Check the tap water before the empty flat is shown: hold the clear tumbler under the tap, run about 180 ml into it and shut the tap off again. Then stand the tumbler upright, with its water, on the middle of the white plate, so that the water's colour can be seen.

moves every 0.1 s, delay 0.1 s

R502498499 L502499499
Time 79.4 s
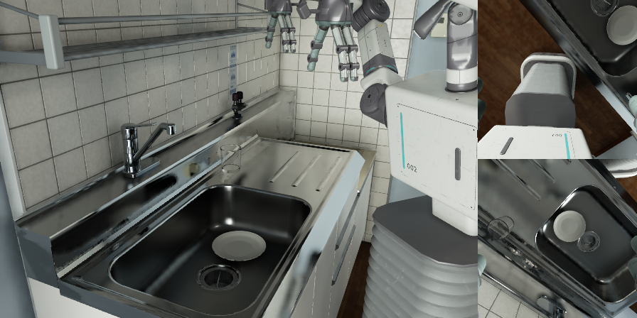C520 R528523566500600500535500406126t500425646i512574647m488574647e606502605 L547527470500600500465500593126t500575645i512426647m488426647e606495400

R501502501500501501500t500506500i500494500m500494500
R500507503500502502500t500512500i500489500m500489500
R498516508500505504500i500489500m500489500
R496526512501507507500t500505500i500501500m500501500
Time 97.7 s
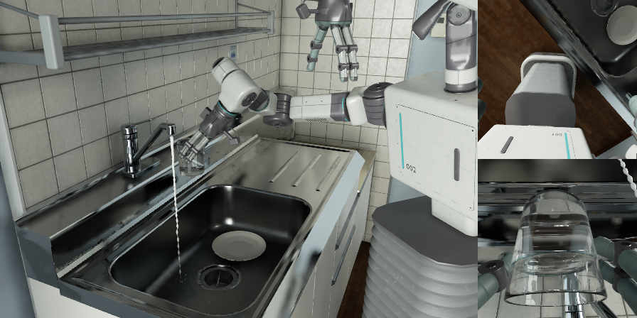C520 R465586519442579521465500406067t500455645i512538646m488540646e532575587 L547527470500600500464500593126t500575645i512426647m488426647e606495400

R486454516
R486454516e496479496
R485455516e497473498
R484459515e497475497
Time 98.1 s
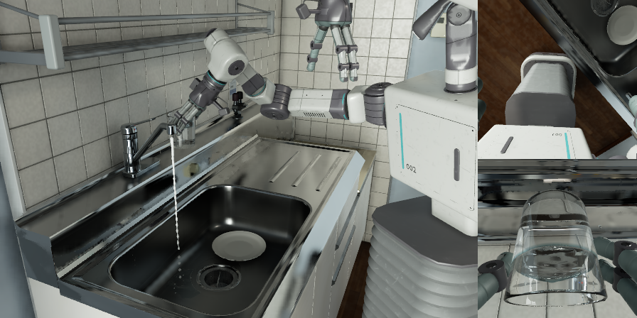C520 R458568526442579521465500406067t500455645i512538646m488540646e531566586 L547527470500600500465500593126t500575645i512426647m488426647e606494400

R480468514e496483493
R477478510e495489490
R474487509
R474495506
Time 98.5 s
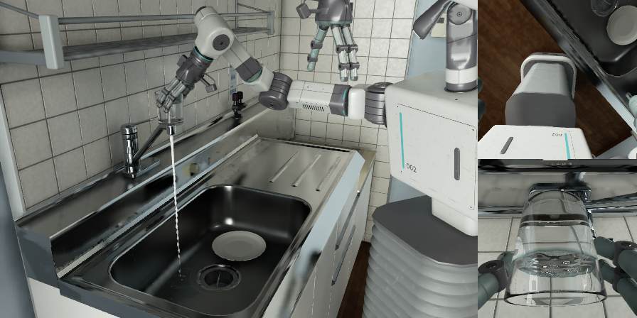C520 R448557531443579522465500406067t500455645i512538646m488540646e529560583 L547527470500600500464500593126t500575645i512426647m488426647e606495400

R479499504
R486502502
R495505500
R501508499
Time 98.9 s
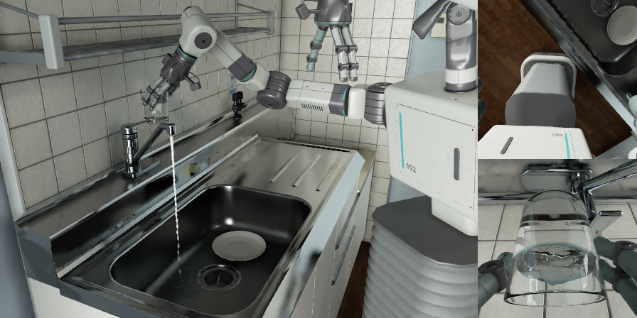C520 R439559533443579522465500406067t500455645i512538646m488540646e528560581 L547527470500600500464500593126t500575645i512426647m488426647e606495400

R504510499
R504511499i500480497
R504510498
R504509498
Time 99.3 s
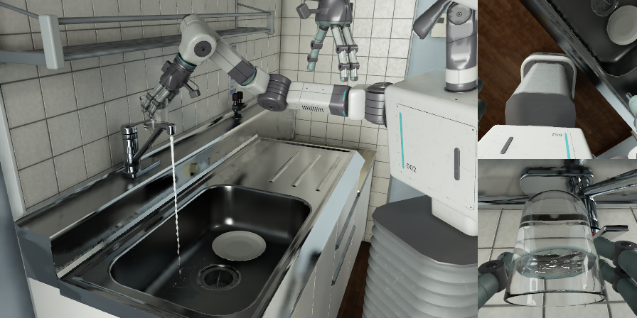C520 R439563533442579522465500406067t500455645i512538646m488540646e529562582 L547527470500600500464500593126t500575645i512426647m488426647e606494400

R502507499
R502505499
hold
hold
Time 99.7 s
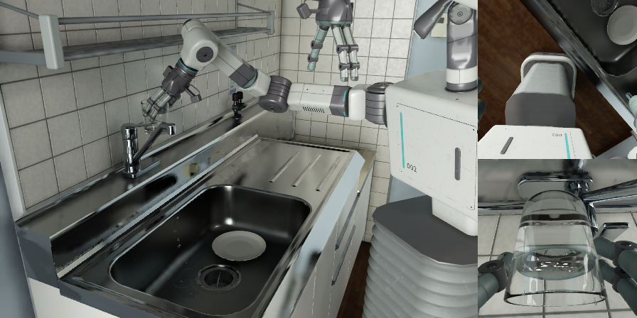C520 R440566532441578521465498407067t500455645i512538646m488540646e530564584 L547527470500600500464500593126t500575645i512426647m488426647e606495400

hold
hold
hold
R503503499
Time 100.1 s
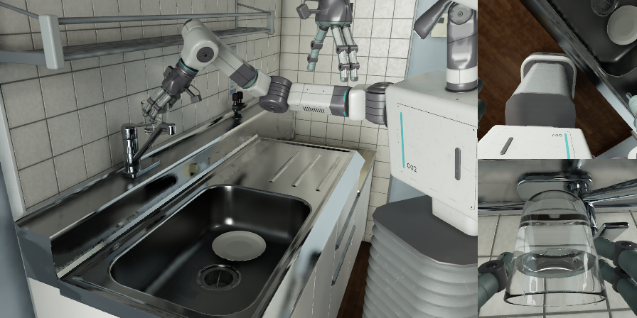C520 R440566532441578520464498407067t500455645i512538646m488540646e530564584 L547527470500600500464500593126t500575645i512426647m488426647e606495400

R506501500
R512500499
R518500497
R525498495502499499500
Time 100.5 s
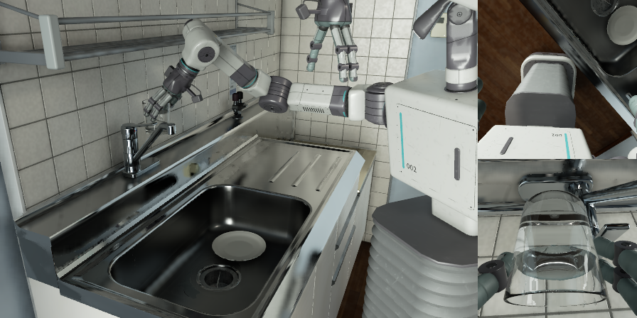C520 R443567532442579521464499407067t500455645i512538646m488540647e530564585 L547527470500600500464500593126t500575645i512426647m488426647e606495400

R532495494
R539498492t500528495i500477496m500475496
R543502490
R543508490500499500500
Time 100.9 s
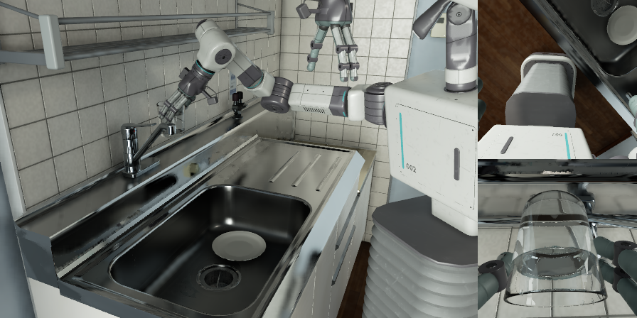C520 R456568530442579522465500406067t500455645i512538647m488540647e533566590 L547527470500600500464500593126t500575645i512426647m488426647e606494400

R540514492500498500500
R536521495500496500500
R532526498500494499500
R528532502501492499500
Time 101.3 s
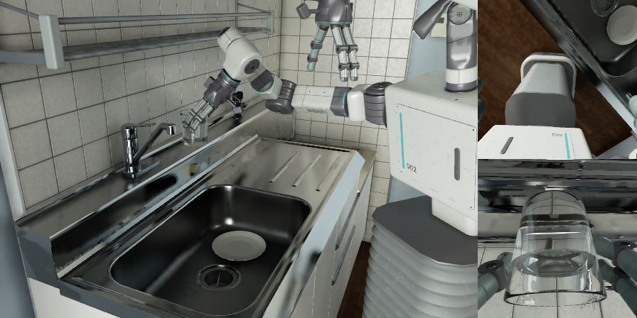C520 R470574528441578519468500405067t500455645i512538647m488540647e537568595 L547527470500600500464500593126t500575645i512426647m488426647e606495400

R524536505500491500500
R521540507500490500500
R520542508500489499500
R519542508500489499500
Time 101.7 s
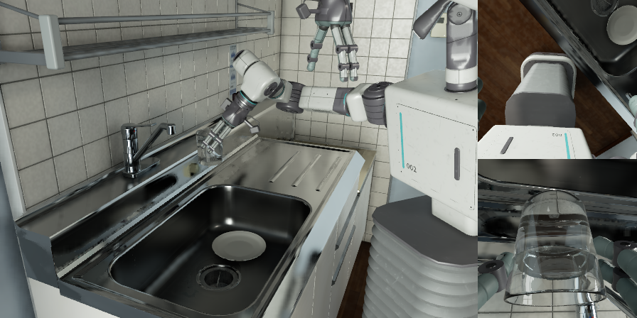C520 R481593530439579511483500401067t500455645i512538647m488540647e551570610 L547527470500600500464500593126t500575645i512426647m488426647e606495400

R518542508500489499500
R519542507501489500500
R519542508500489500500
R519542508500489499500
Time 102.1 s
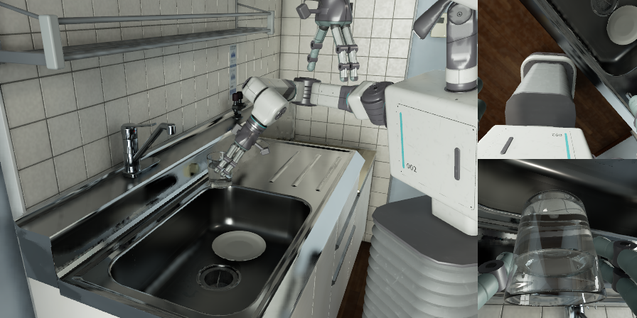C520 R488612533439579501499501400067t500455645i512538647m488540647e564565620 L547527470500600500464500593126t500575645i512426647m488426647e606495400

R518543509500489499500
R518543508500489500500
R517541508500489500500
R516540507500491500500
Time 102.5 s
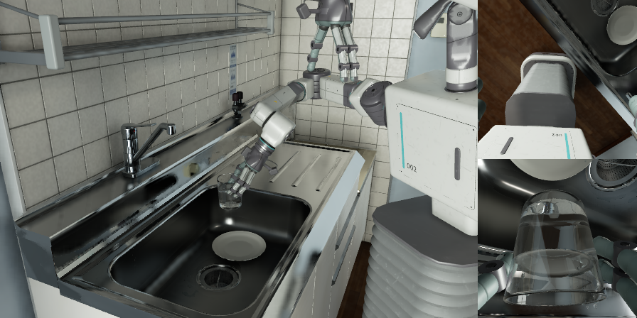C520 R495632537440579491515501401067t500455645i512538647m488540647e572559623 L547527470500600500464500593126t500575645i512426647m488426647e606495400

R514541506501492500500
R511538504501494500500
R509536503500496500500
R506534502500498500500
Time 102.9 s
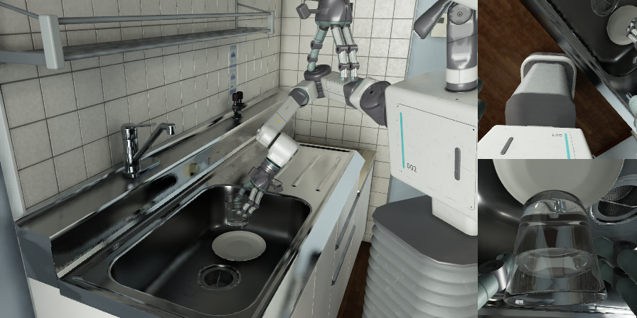C520 R500647539441580486525501403067t500455645i512538647m488540647e572560624 L547527470500600500464500593126t500575645i512426647m488426647e606495400

R504530501500499500500
R503524500500499500500
R502517500
R502511500
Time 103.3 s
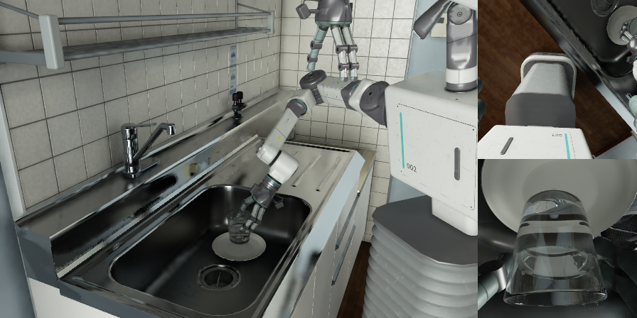C520 R501662540442580484528501404067t500455645i512538647m488540647e570565622 L547527470500600500464500593126t500575645i512426647m488426647e606495400

R502506500
hold
R501498500
hold
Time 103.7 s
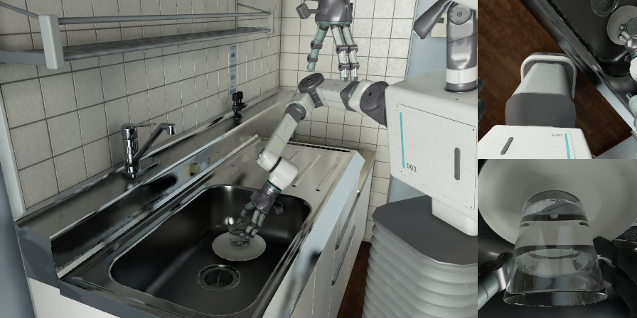C520 R501666540442580484528501404067t500455645i512538647m488540647e569568622 L547527470500600500464500593126t500575645i512426647m488426647e606495400

hold
R501497499
R501499498499500501500
R500501497499501502500
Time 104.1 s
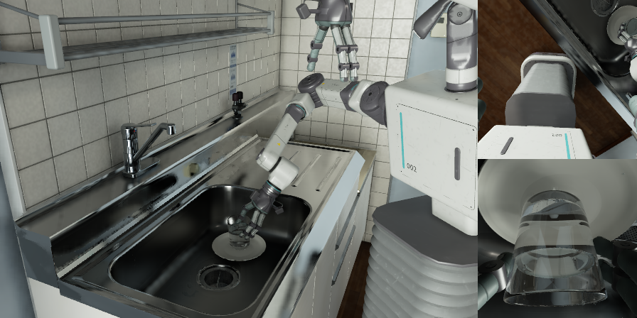C520 R501666540442580484528501404067t500455645i512538647m488540647e568568622 L547527470500600500464500593126t500575645i512426647m488426647e606495400

R500502496499501501500
R500502496
R501502497
R501502498
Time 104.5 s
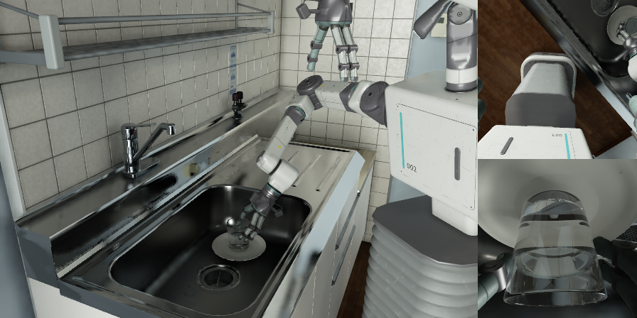C520 R500668538441579483527500404067t500455645i512538647m488540647e567570621 L547527470500600500464500593126t500575645i512426647m488426647e606495400

R501502499
R502497500
hold
hold
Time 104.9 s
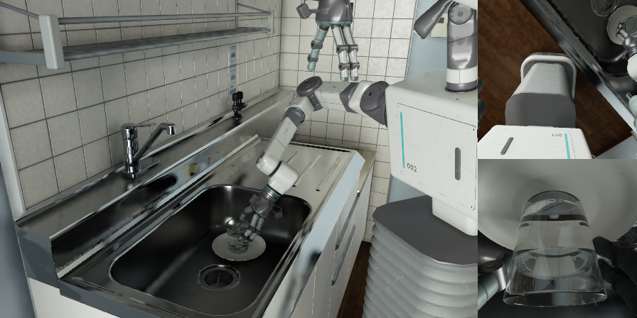C520 R501668538441579483527500404067t500455645i512537647m488540647e567570621 L547527470500600500464500593126t500575645i512426647m488426647e606495400

hold
hold
hold
R501498499t500520497i500484497m500483497
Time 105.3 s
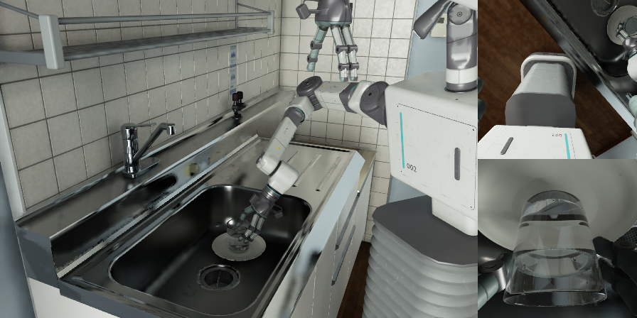C520 R500668538441579483527500404067t500455645i512537647m488540647e567570621 L547527470500600500464500593126t500575645i512426647m488426647e606495400

Rt500506500i500495500m500495500
Rt500499500i500501500m500501500
Rt500499500i500502500m500502500
Rt500499500i500502500m500502500
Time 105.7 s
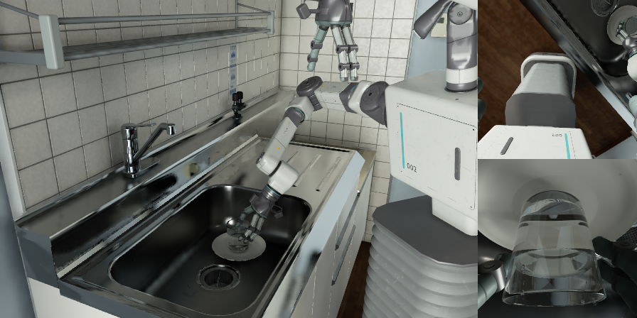C520 R500668538441579483527500404070t500452645i512538647m488541647e567570621 L547527470500600500464500593126t500575645i512426647m488426647e606495400

Rt500499500i500503500m500503500
Rt500495500i500508500m500508500
Rt500495500i500510500
Ri500508500
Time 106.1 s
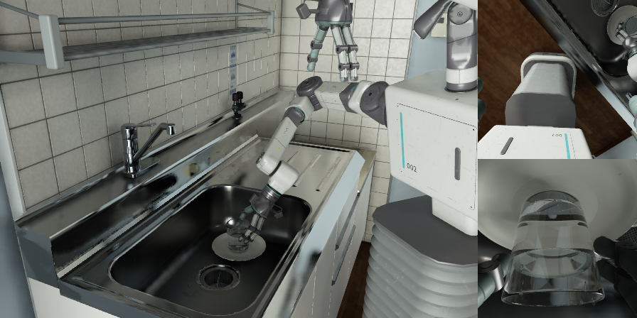C520 R500668538441579483527500404076t500450645i512541647m488544647e567570621 L547527470500600500464500593126t500575645i512426647m488426647e606495400

Rt500501500
R501498500t500499500i500504500m500503500
R501493500t500494500i500509500m500508500
R501486500t500491500i500511500m500511500
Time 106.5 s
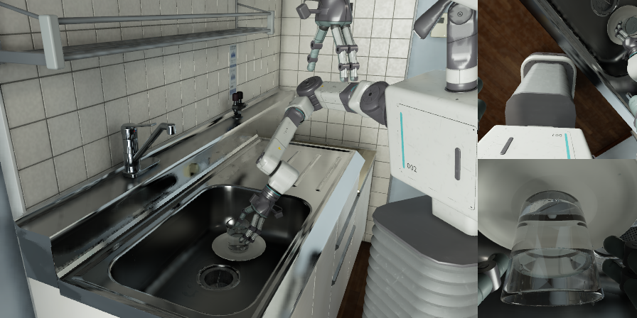C520 R500668538441579483527500404086t500447645i512550647m488550647e567570621 L547527470500600500464500593126t500575645i512426647m488426647e606495400

R501477500t500493500
R501468499
R502460499
R504455500
